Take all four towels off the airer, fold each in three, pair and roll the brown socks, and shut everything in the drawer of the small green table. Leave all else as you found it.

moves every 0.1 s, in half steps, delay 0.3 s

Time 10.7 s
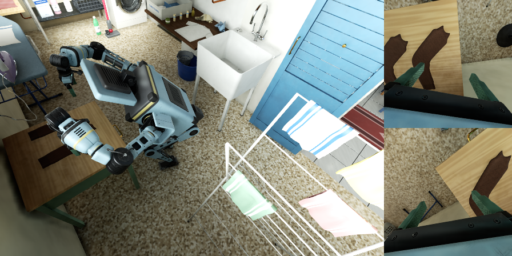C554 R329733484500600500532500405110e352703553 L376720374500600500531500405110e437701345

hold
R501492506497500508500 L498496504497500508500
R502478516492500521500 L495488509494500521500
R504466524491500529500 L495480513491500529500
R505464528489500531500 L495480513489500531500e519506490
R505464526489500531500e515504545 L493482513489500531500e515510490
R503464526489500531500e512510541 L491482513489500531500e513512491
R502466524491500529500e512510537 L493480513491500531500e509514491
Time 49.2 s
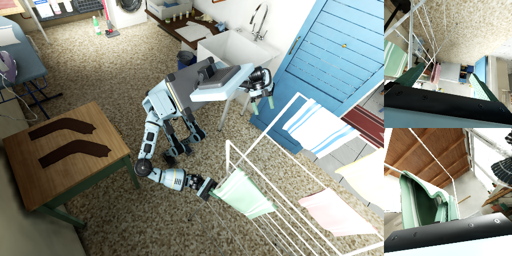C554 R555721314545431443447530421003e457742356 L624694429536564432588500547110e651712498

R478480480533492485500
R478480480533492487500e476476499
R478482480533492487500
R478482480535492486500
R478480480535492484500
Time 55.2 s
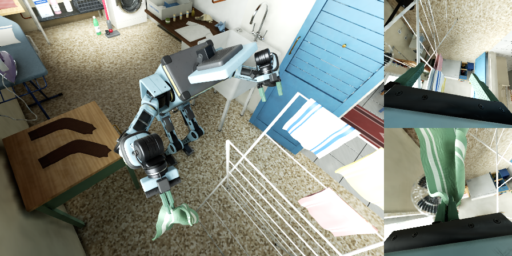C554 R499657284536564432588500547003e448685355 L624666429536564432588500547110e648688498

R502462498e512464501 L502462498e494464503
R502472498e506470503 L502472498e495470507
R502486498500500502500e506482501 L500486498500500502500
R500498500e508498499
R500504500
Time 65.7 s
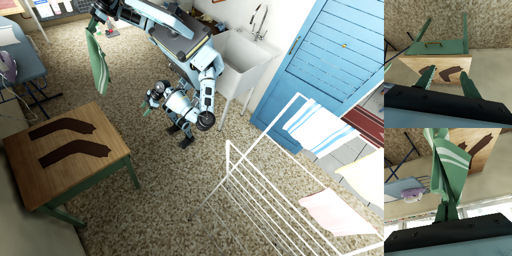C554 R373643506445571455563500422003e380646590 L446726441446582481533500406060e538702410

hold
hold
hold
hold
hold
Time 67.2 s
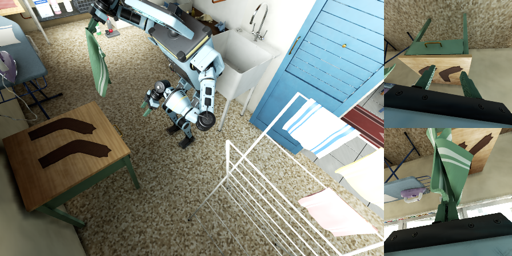C554 R373643505445571455563500422003e380646590 L446726441446582481533500406060e538702410

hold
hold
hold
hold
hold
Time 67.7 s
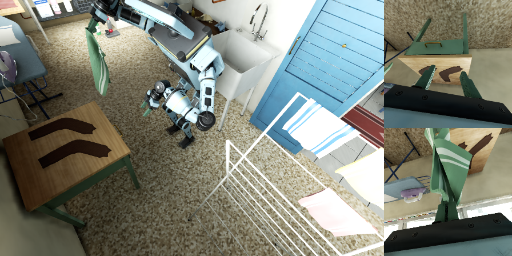C554 R373643505445571455563500422003e380646590 L446726441446582481533500406060e538702410

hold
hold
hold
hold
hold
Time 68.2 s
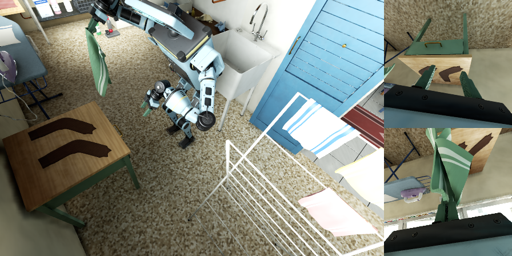C554 R373643505445571455563500422003e380646590 L446726441446582481533500406060e538702410

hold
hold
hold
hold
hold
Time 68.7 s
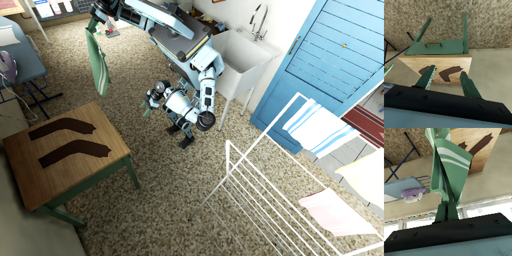C554 R373643505445571455563500422003e380646590 L446726441446582481533500406060e538702410

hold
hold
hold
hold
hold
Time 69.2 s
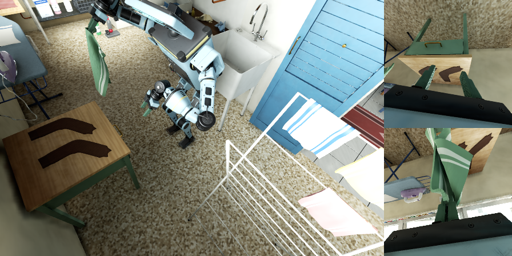C554 R373643505445571455563500422003e380646590 L446726441446582481533500406060e538702410

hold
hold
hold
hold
L483526506490510497497
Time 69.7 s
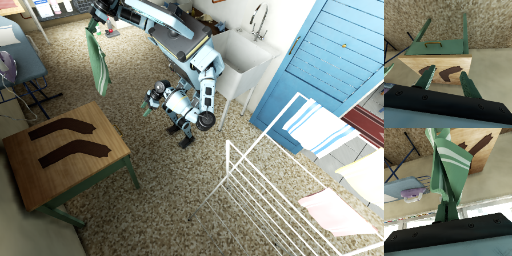C554 R373643505445571455563500422003e380646590 L446726441446582481533500406060e538702410

L465552512477518492496
L457564515473522491500
L457562513473522491500
L459562512473522491500
L459562514473524491496
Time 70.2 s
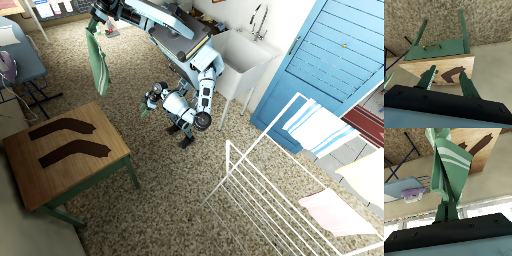C554 R373643505445571455563500422003e380646590 L442733443447581477524489404056e534705411

L457560515475524491500e455516517
L457560513475522493500e454514519
L457560513473522493500e456516521
L457562515473522491496e454516525
L457560515475522491500
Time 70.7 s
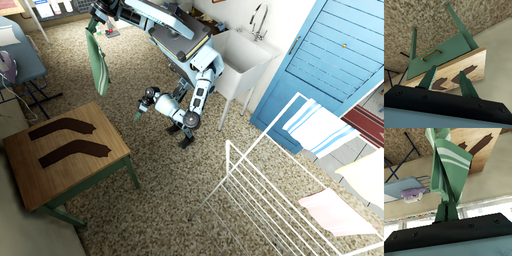C554 R373643505445571455563500422003e380646590 L430750446448579468502464407052e521711416

L457560515475522491500
L459560514475524491500
L459558514475524493496
L457560515473522493500
L457560515473522491500e452512539
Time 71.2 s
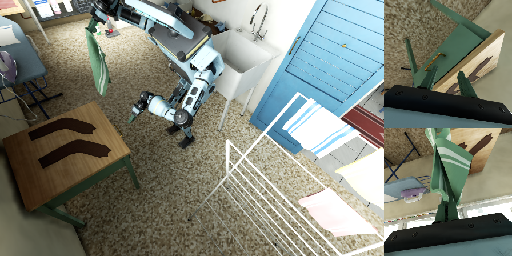C554 R373643505445571455563500422003e380646590 L418767450447575460479443421048e509716423

L457560515475522491500e452510539
L457558515475522493496e456512545
L457560517475524493500e459516551
L459554514475522493500e461514552
L477534508485514493500
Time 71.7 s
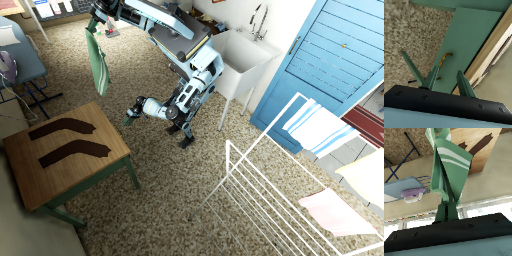C554 R373643505445571455563500422003e380646590 L406783454443568454460428443040e496719433

L492510503
L500502500500500500500
hold
hold
hold
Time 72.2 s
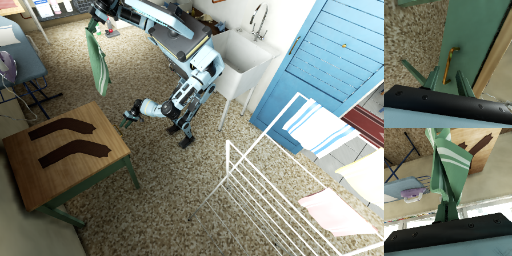C554 R373643505445571455563500422003e380646590 L399792456441564452450424460040e489722443

hold
hold
hold
L500502502
hold
hold
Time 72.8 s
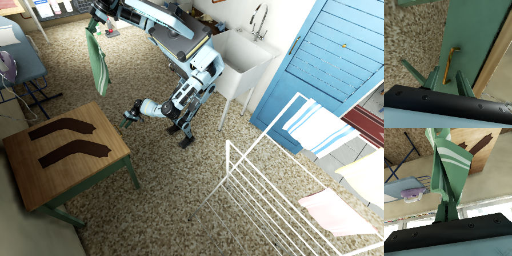C554 R373643505445571455563500422003e380646590 L399792456441564452450423460040e489722443

hold
L491510491500500500496
L482520484500500500492
L478524480
L478524482500500500496
L478524482
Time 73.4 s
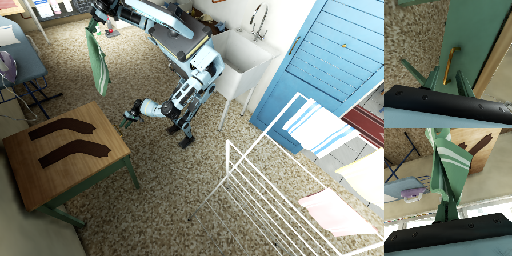C554 R373643505445571455563500422003e380646590 L399793455441564452450423460038e488723444

L480522484
L487512489
hold
hold
L500500500500500500472
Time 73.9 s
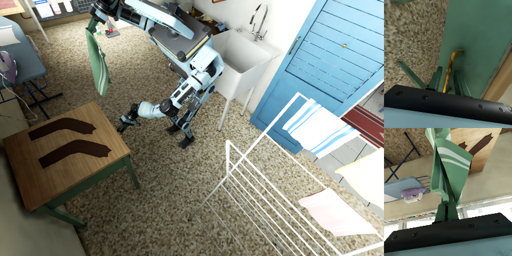C554 R373643505445571455563500422003e380646590 L393800451441564452450423460028e485724450

hold
hold
hold
hold
hold
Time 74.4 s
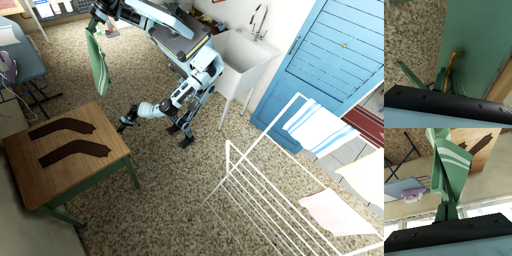C554 R373643505445571455563500422003e380646590 L392800450441564452450423459010e485724451

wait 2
L504502504
L513502511
L520502516
L520502516
L524500518
L533500525
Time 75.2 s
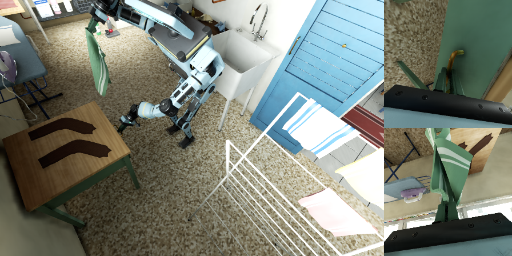C554 R373643505445571455563500422003e380646590 L393800451440564452451423459010e486725450

L537500530
L539500530
L539500530
L539500528
L539500528
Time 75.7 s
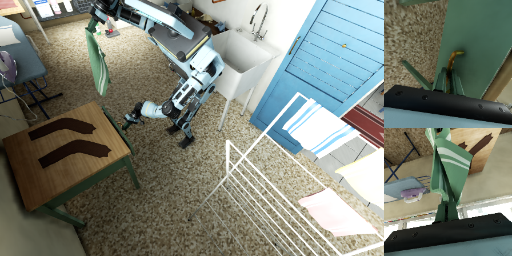C554 R373643505445571455563500422003e380646590 L400800457440564452451423459010e490727448

L539500528
L539500528
L541500528
L541500528
L541500528
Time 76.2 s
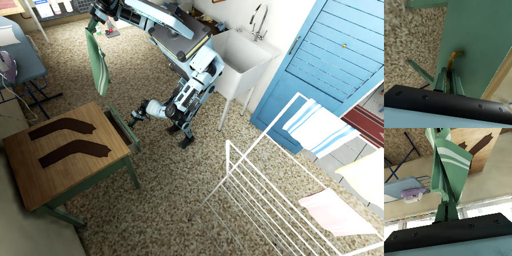C554 R373643505445571455563500422003e380646590 L410800465440564452451423459010e495730446

L541500526
L541500526
L541500526
L541500526
L543500526
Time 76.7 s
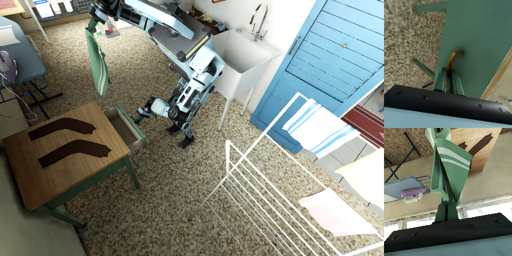C554 R373643505445571455563500422003e380646590 L420800473440564452451423459010e500734447

L543500526
L543500526
L543498524
L545498523
L545498523
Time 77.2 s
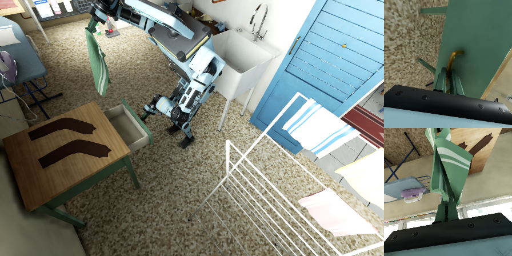C554 R373643505445571455563500422003e380646590 L430800482440564452451423459010e504737449

L536498516
L521498504
hold
hold
hold
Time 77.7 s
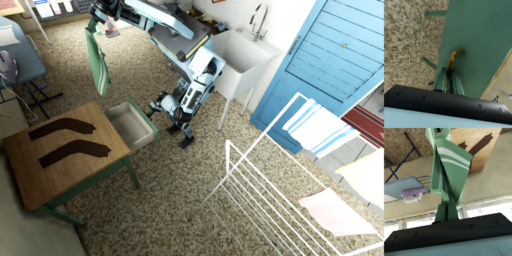C554 R373643506445571455563500422003e380646590 L440800490440565453450424458010e508741451

hold
L507498493
L512498497
L514498501
L516498502
L514500503
L514500503
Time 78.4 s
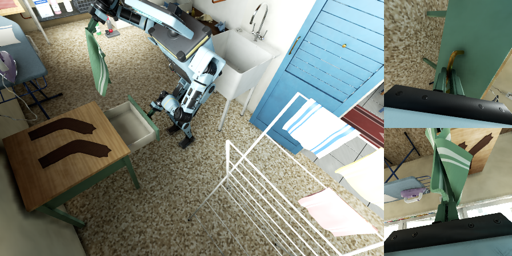C554 R373643505445571455563500422003e380646590 L441800490440565453450424458010e508741452

L514500503
L514500503
L514500503
L514500503e496500500
L514500503
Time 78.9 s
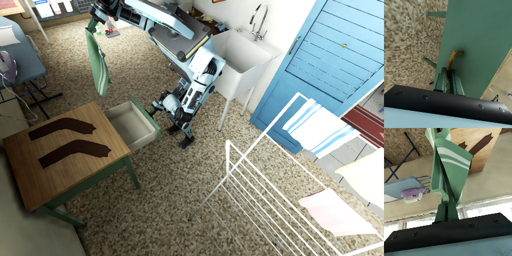C554 R373643505445571455563500422003e380646590 L443800492440564453451424459010e509742453

L512500503
L514500503
L515500505
L515500505
L515500505
